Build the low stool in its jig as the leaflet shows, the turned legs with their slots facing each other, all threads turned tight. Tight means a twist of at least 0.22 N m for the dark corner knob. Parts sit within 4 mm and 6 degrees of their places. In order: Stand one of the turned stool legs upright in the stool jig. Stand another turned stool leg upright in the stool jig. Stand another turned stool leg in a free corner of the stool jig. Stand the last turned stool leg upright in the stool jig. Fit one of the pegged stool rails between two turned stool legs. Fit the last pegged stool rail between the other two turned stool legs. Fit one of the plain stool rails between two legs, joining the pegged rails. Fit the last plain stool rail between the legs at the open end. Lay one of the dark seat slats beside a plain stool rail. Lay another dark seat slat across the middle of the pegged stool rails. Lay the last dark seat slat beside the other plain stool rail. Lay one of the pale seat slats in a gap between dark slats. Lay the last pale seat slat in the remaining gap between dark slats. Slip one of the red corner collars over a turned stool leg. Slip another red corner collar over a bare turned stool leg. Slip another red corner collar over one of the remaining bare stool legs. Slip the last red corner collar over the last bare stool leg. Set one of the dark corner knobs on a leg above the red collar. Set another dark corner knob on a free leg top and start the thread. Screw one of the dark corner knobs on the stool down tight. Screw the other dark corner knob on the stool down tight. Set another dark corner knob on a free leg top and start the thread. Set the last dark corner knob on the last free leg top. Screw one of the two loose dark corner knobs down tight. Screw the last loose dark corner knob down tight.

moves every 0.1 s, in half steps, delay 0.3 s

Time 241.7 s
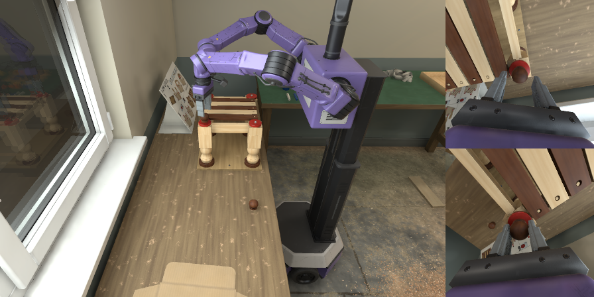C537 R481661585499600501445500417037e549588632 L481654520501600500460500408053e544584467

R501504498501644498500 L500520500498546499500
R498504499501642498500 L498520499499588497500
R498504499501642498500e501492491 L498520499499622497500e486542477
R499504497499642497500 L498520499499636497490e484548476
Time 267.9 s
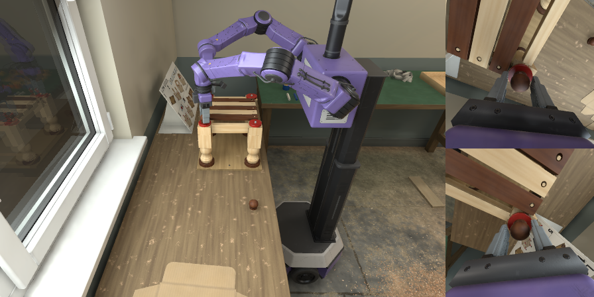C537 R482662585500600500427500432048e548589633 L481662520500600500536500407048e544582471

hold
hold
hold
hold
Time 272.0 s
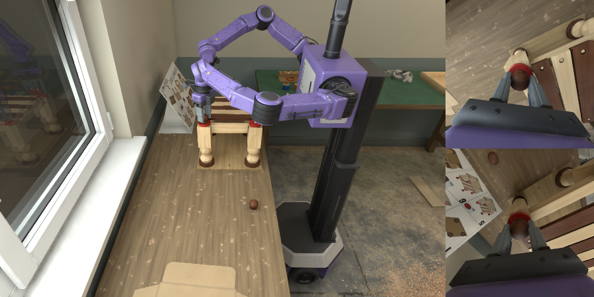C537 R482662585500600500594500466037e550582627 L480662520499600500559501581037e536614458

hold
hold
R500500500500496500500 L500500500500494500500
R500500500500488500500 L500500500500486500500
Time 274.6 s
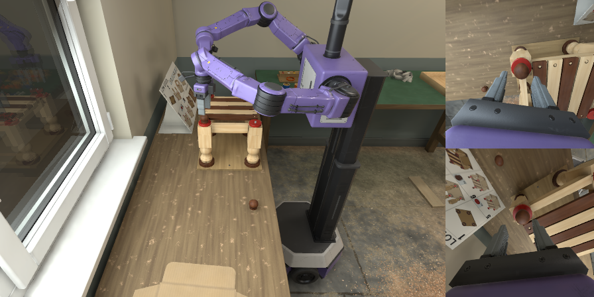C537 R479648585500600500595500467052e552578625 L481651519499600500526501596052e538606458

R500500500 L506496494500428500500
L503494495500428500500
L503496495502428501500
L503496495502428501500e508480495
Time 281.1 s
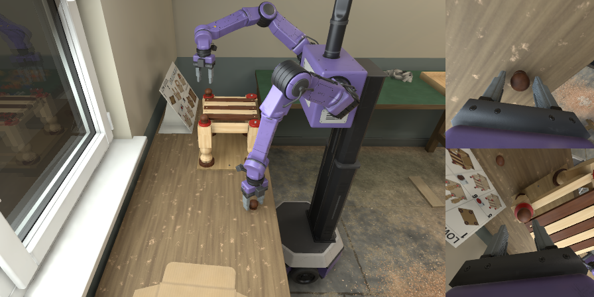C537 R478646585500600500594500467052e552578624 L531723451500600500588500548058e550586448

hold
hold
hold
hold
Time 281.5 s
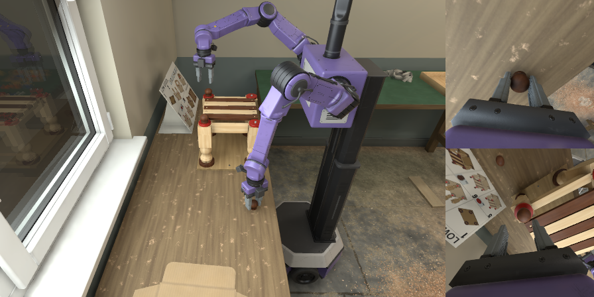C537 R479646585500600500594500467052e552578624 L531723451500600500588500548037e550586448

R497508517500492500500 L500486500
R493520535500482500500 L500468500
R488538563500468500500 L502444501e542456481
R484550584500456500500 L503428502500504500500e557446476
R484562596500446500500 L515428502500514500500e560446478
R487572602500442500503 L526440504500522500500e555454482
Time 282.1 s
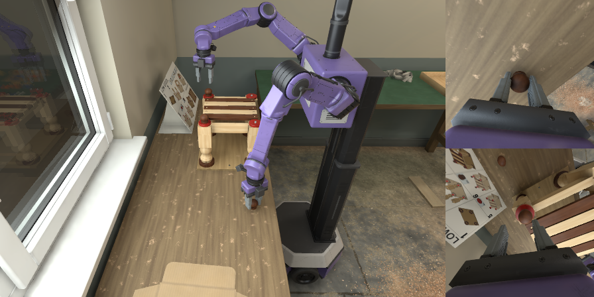C537 R478648587500600501596500471052e551578625 L531721451500600500588500548036e551585447

R492582598500440500500 L528460503500526500500
R500588593500440500504 L524478503500522500500
R508596584500440500500 L515490502
R514602577500440500500 L509496501499508497500
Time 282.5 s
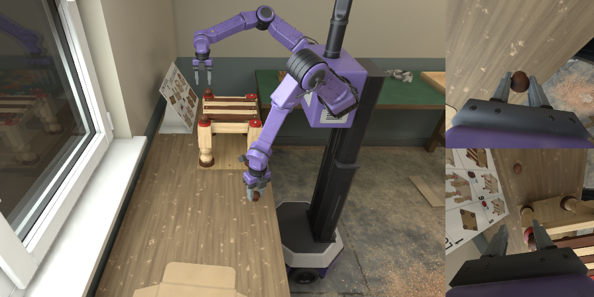C537 R475657602500600500600500499052e551584632 L533710451500600500591500542036e560576444

R519608570499440502500
R522610565499440502500
R524612561502440501500 L500500500500500500500
R523612558502440501500
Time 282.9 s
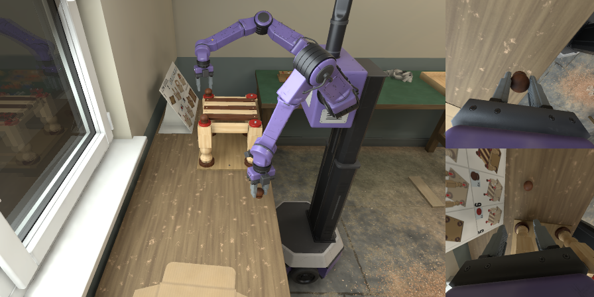C537 R476673617501600500594499534056e551592641 L536707452500600500594500533036e564573443

R521610555500442500500
R518604551500444500500
R515586542499454502500
R510564530501466503500
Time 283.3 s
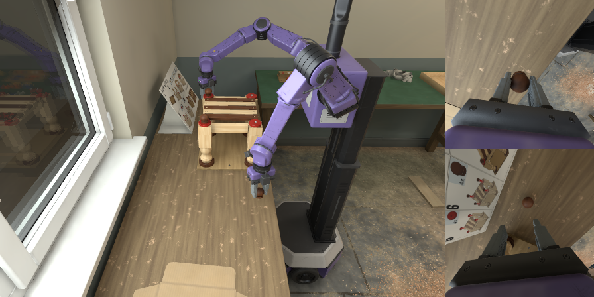C537 R479692627500600500576500565056e552601647 L536707452500600500595500533036e564573443

R506538518
R503516507500492500500
hold
hold
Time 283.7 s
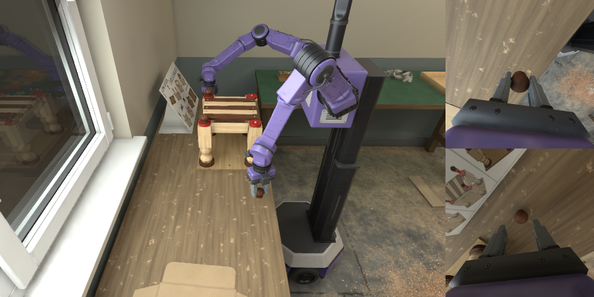C537 R481708635500600500555500583056e552609650 L536707452500600500595500533036e564573443

R500500500
hold
R500508500
R500522500
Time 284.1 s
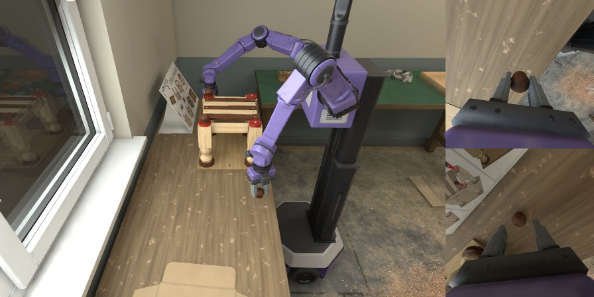C537 R482710636500600500552500585056e552610650 L536707452500600500595500533036e564573443

R501540498
R501554498502498501500
R501556498
R500552500
R500538500
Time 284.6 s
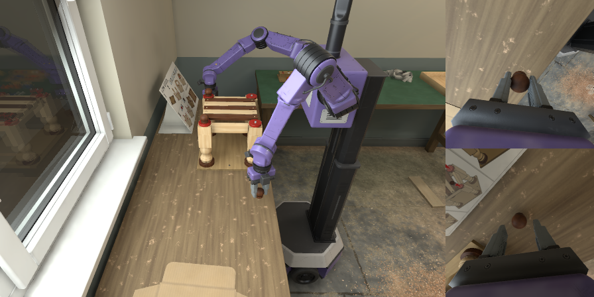C537 R482713636500600500552500585056e551612649 L536707452500600500595500533036e564573443

R500522500
R500508500
hold
R500500500500500500467
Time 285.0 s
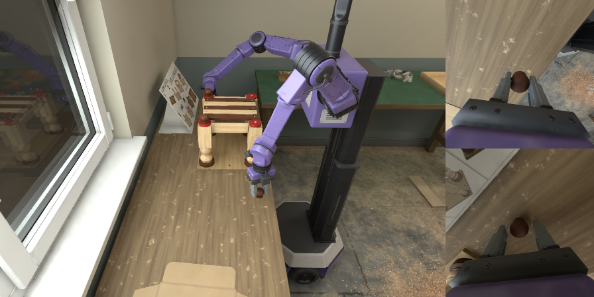C537 R482722636500600501551500586056e549618647 L536707452500600500595500533036e564573443

hold
hold
hold
hold
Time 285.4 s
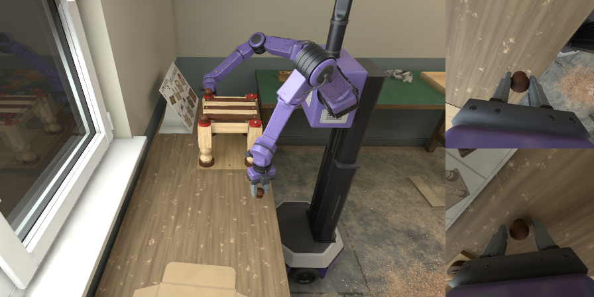C537 R482723636500600501551500586041e549618647 L536707452500600500595500533036e564573443

hold
R500478500
R503454499500498500500
R509422494500486500500
R518404485500470500500e525432520
R526410476498452499500
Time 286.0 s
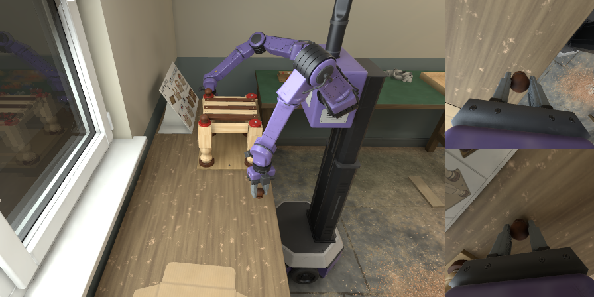C537 R482721636500600501551500586037e549618647 L536707452500600500595500533036e564573443

R532428470499438497500
R536446468499432497500
R537456466501428498500
R536460468500428500500
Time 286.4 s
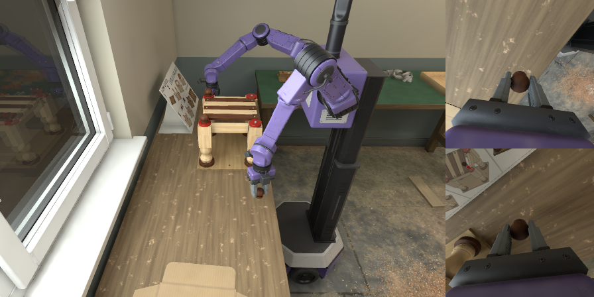C537 R485707633499600500535500594037e553608651 L536707452500600500595500533036e564573443

R535460465500428500500
R535460465500430500500
R535460465501428498500
R537460466501428498500
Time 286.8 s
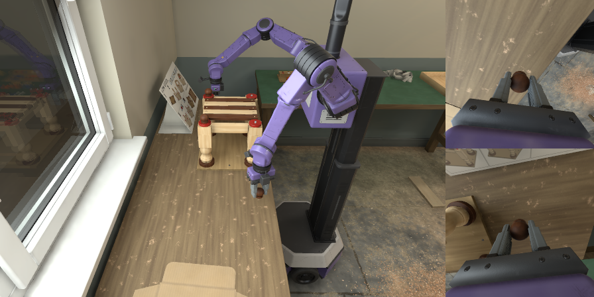C537 R491699628499600500493500600037e558601654 L536707452501600500595499533036e564573443

R537460466499428497500
R537460466499430497500
R535460465499430497500
R536460463500430500500
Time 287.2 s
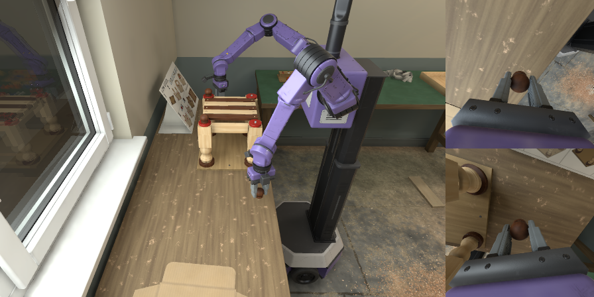C537 R497692622499600500453499588037e562597655 L536707452500600500595500533036e564573443

R536460463500428500500
R538460464500428500500
R535460465501430498500
R535462465499430497500
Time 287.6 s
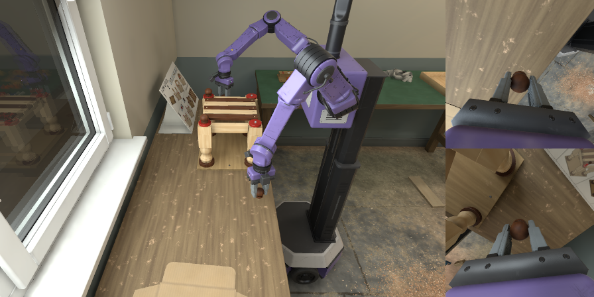C537 R503685616499600500421499562037e566593657 L536707452500600500595500533036e564573443

R535462465499430497500
R535462465498428499500
R535462465500428500500
R535462465500428500500
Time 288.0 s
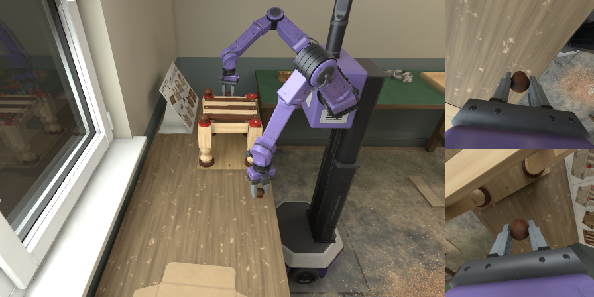C537 R509679610500600500403500524037e569590657 L536707452500600500595500533036e564573443

R534462467500430500500
R534464467500430500500
R536464468501430498500
R536466468501428498500
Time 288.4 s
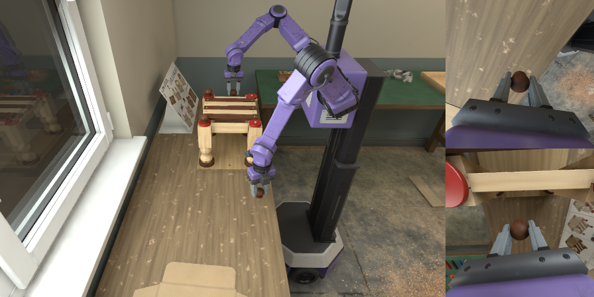C537 R515672604500600500402500482037e572587658 L536707452500600500595500533036e564573443

R536466468501428498500
R534466467498428499500
R533466469498430499500
R532468470500430500500e511480493
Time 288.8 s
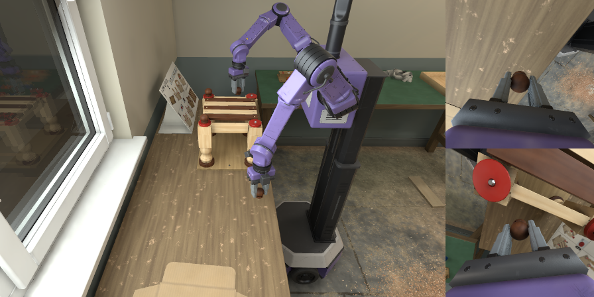C537 R521666599500600500417500444037e574584657 L536707452500600500595500533036e564573443

R534470471500430500500
R532470470500428500500
R532470470501428498500
R532470470501428498500
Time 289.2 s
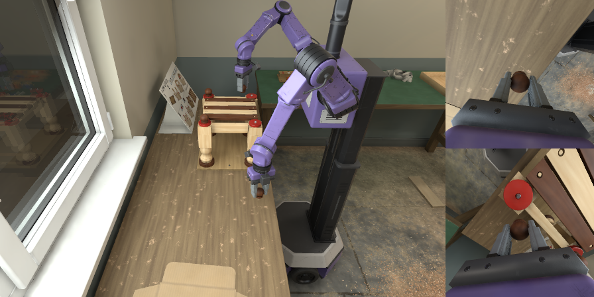C537 R527661594500600500447500415037e576582657 L536707452500600500595500533036e564573443

R531472472501430498500
R531480472498432499500
R530490474498438499500
R523512481498454499500
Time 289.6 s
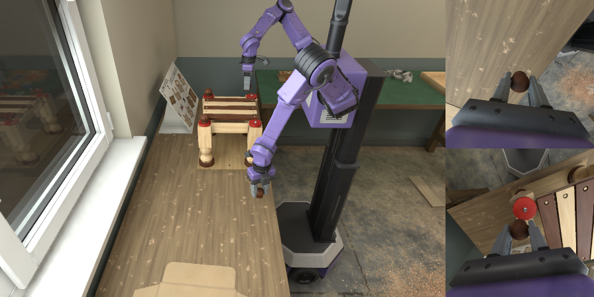C537 R532656589500600500487500401037e578579656 L536707452500600500595500533036e564573443

R513530489500472500500
R505530496
R501520498
hold
